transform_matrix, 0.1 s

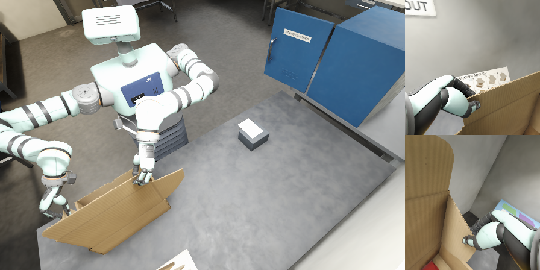R 457 -444 287, 34 7 -94, 21 -98 1, 0, tips 16 34 105, 17 45 105, 5 42 103. L 543 -197 395, 0 -67 -75, -100 0 1, 0, tips 13 -36 102, 17 -46 104, 4 -46 104. Base. Camera 884 -138 925, -54 28 -79, 54 84 -7
right matrix: 0.916 0.214 0.338 0.457 0.203 -0.977 0.066 -0.444 0.345 0.008 -0.939 0.287; gripper: 0.000; thumb: 0.016 0.034 0.105; index: 0.017 0.045 0.105; middle: 0.005 0.042 0.103
left matrix: 0.007 -1.000 -0.001 0.543 -0.745 -0.004 -0.667 -0.197 0.667 0.005 -0.745 0.395; gripper: 0.000; thumb: 0.013 -0.036 0.102; index: 0.017 -0.046 0.104; middle: 0.004 -0.046 0.104
base: 0.000 0.000 0.000

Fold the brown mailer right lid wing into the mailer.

right matrix: 0.916 0.216 0.338 0.458 0.205 -0.976 0.069 -0.435 0.345 0.006 -0.939 0.288; thumb: 0.017 0.063 0.089; index: 0.016 0.022 0.093; middle: 0.004 0.038 0.101
left matrix: 0.006 -1.000 -0.002 0.542 -0.745 -0.003 -0.667 -0.198 0.667 0.006 -0.745 0.395; thumb: 0.017 -0.057 0.091; index: 0.017 -0.028 0.095; middle: 0.004 -0.039 0.100
